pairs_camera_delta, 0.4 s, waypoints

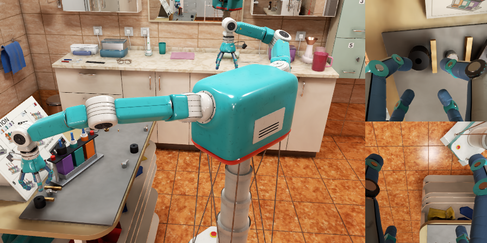R 241 -310 1766, 0 89 46, -77 29 -57, 126, tips 0 -73 123, 72 0 123, 0 72 123, -72 0 123. L -537 233 1200, 0 89 46, -56 -38 73, 51, tips 0 32 123, 32 0 123, 0 -32 123, -32 0 123. Base. Camera 868, 0 -88 -47

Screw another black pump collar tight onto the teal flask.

R: position x=+0 y=+0 z=+0 rotation rx=+0.0 ry=+0.0 rz=-0.1 index index_x=+0 index_y=+0 index_z=+0 ring ring_x=+0 ring_y=+0 ring_z=+0 | L: position x=-3 y=+41 z=+7 rotation rx=+0.0 ry=-8.4 rz=-4.5 grip=+1 thumb thumb_x=+0 thumb_y=+0 thumb_z=+0 index index_x=+0 index_y=+0 index_z=+0 middle middle_x=+0 middle_y=+0 middle_z=+0 ring ring_x=+0 ring_y=+0 ring_z=+0 | base forward=+0 left=+0 turn_left=+0.0
